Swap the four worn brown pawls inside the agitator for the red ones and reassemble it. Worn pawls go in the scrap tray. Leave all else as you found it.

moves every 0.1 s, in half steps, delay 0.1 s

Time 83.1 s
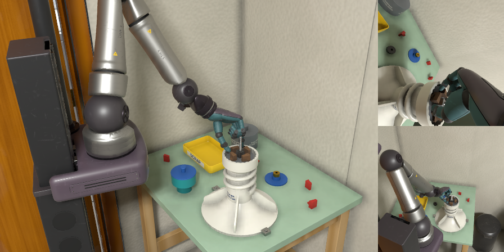C529 R526678532527587458584500554020t515523624i515571626m506543574r490540566l479539560e446557549

R501504496i500494499
Rt500504500i500494499
R500502497t500504500i500494500
Ri500496500
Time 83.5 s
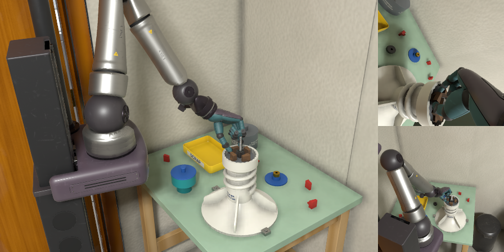C529 R526678532527587458584500554012t515527624i516565625m506543574r490540566l479539560e446557549

Rt500503499i500498499
Rt501510497i501491496m501500498r500501498l500501498
Rt501517494i502484494m501500497r500500497l500500497
Rt502519494i503482494
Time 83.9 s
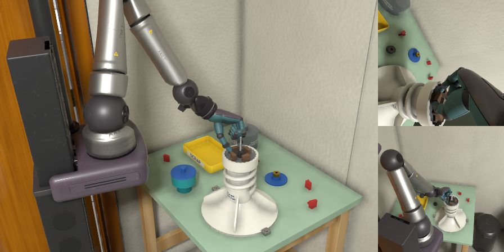C529 R526679532527587458584500554010t515529624i515563625m506544573r490540565l479539559e447557549

Rm500500497r500500497l501500497
Rm500500497r500500497
R498498499m500500497l501501498
R498484499m500500497r500500497l500500498
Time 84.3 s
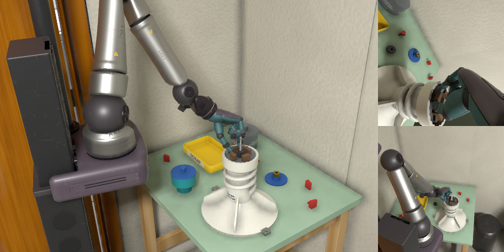C529 R526679532527587458584500554009t515530624i516563625m507544569r490540561l479540555e447557549

R500468497
R500450497m500500497r500501497l500500498
R500442500501498498500
R501444508505490494500m500500497l500501498
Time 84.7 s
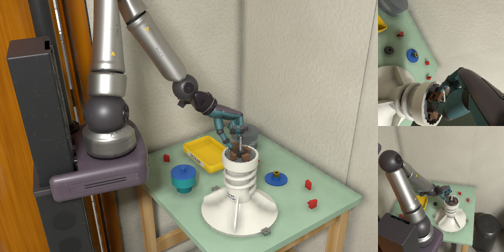C529 R526674532527587458584500554009t515530624i516563625m507544566r491540558l479540553e443555546

R504456518511480485500
R508478533519466474500m500501498r499501499l500501499
R511500550527454465500e573498484
R508524567532446462500
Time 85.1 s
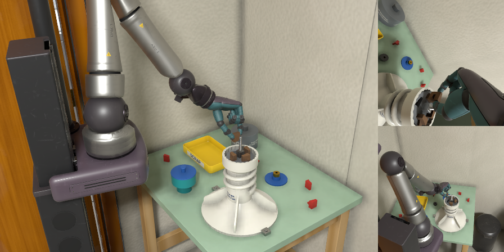C529 R527668535539586466577490563009t515530624i516563625m507544563r490541557l479541551e440550537

R502546583537444462500r500502499l500501499
R492572597538446468500
R483592609534454473500
R477604614526468481500
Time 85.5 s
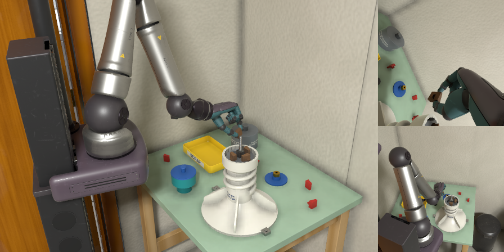C529 R529674549561579495552464577009t515530624i516563625m507545563r490543556l478542551e457559548

R473610616514486491500
R468612617502506501500
R463612616490522510500
R458612613480538520500
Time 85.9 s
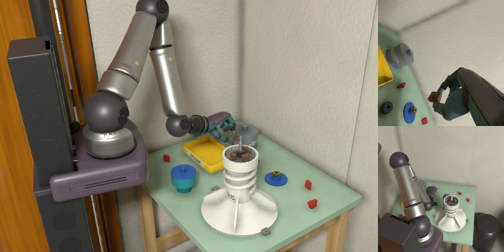C529 R526691568565576506544456578009t515530624i516563625m507545563r490543556l478542550e467580568

R455610608475550529500
R453602597473556535500
R454592585473556537500e437528533
R459582571475554539500e467532525
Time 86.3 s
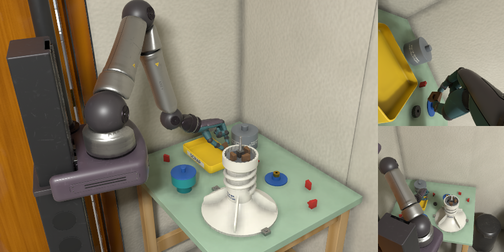C529 R520708583553582479568473568009t515530624i516563625m507545563r490543556l478542550e455586576

R465576559479550536500e503536520
R474574543484542533500e530544517
R481572526489532526500
R490564510
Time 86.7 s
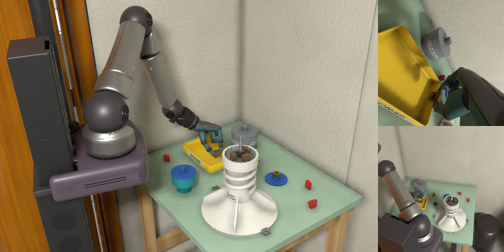C529 R514720592529586459587494549009t515530624i516563625m507545563r490543556l478542550e453591580

R496552502
R498534499
R498516499500502500500
hold
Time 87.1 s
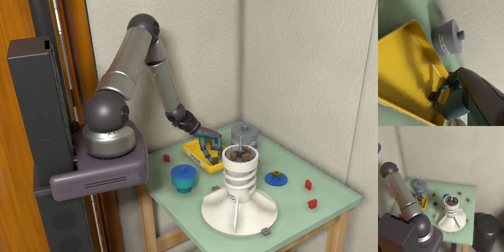C529 R513729593522587455590500544009t515530624i516563625m507545563r490543556l478542550e457598582

R500502497
hold
Rt504518495
Rt503514496i501487496
R500500497t501505499i500496499
Rt500499500i500501500
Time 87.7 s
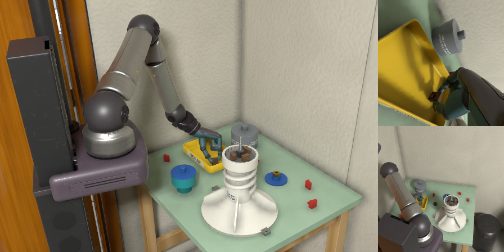C529 R513729593522586455590500544009t515530624i516563625m507545563r490543556l478542550e458599582

R500498497t500497500i501503500
R500494497t500495500i501505500
R500476497t500490500i500511500m500499505r500498504l500498504
R501460496i499509500m500498507r500499503l500499503
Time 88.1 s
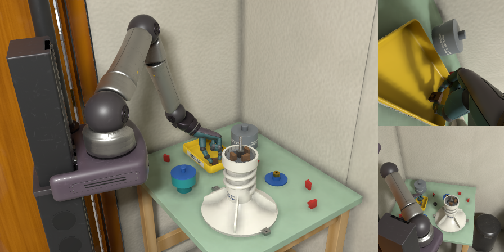C529 R513729593522587455590500544014t515526624i516566625m507545563r490543556l478542550e458599582

R505452494t500494500m499499509r500498507l501498506
R514454488r500500504l501499503
R534462473499500502500m500501504r500500504l500500502
R559470456499500504500r500500502l500500502e529474477
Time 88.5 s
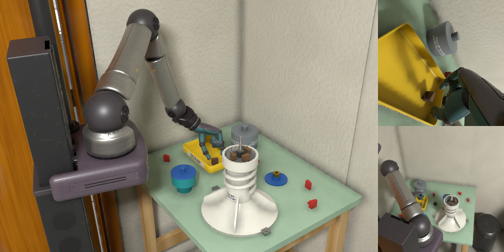C529 R514723592522587455590500544026t514518624i515575625m506543572r490541562l479539556e458593580

R585478433500500507500r500500502e544480473
R606480418500500510500m500500501r500500502e557484469
R619482406499500509500r500500502l500500502
R627484399499498509500r500499501
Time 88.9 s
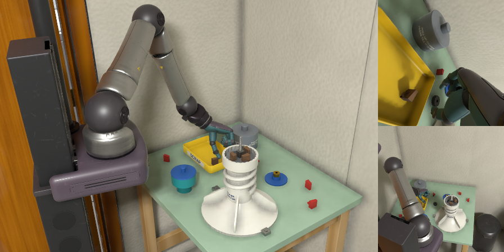C529 R527719582519587455590504544027t515518624i515575625m507544574r490541565l478539558e467589574

R626486396500498507500r500499501
R628488395l501500501
R624490392500498503500
R623492391500498503500
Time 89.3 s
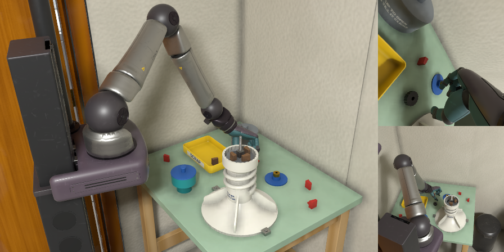C529 R545717569516588454589507544027t515518624i515575625m506544574r490540566l478539559e476589570

R621494390500496500500
R619496389501496498500
R618500388501494496500
R617504385502494494500
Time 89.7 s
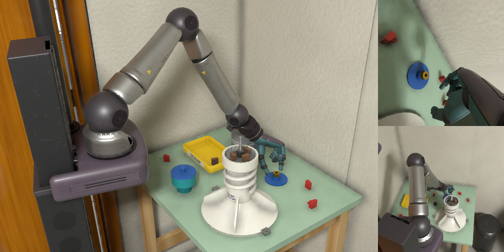C529 R564716552516588454588508546027t515518624i515575625m506544574r490540566l479539560e491590559

R611508387501492491500
R599514394503492490500
R579522411504492488500
R558530433503494490500
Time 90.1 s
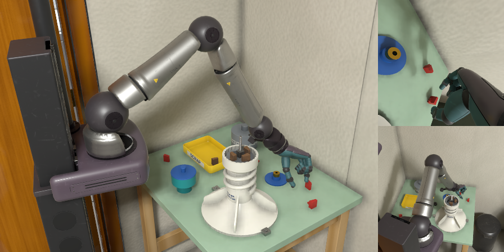C529 R582717535520587455587505549027t515518624i515575625m506544574r490540566l479539560e507592540

R535538459
R515538479501498496500
R504530491
hold
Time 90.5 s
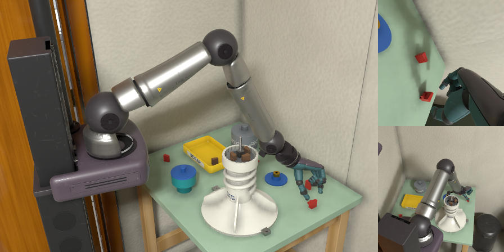C529 R590723527525587457586501551027t515518624i515575625m506544574r490540566l479539560e514598528

hold
hold
hold
R498508499t501505500i500496500e507510490
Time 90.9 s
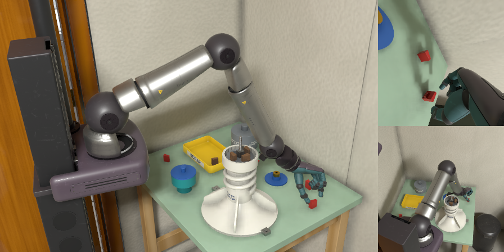C529 R590725526526587457586500551027t515518624i515575625m506544574r490540566l479539560e515600527

R498518499500498500500e510518490
R498524499e511522488
R498524499t500503500i500497500e510524493
R500518500t500503500i500497500e508518496
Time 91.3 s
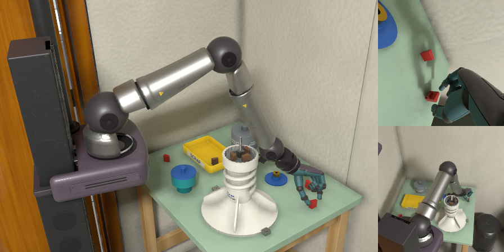C529 R590728526526586457585500552020t515522624i515572625m506544574r490540566l479539560e517601525

Re506514499
R500506500t500503500i500497500
Rt500503500i500497500
R498500499t500503500i500497500
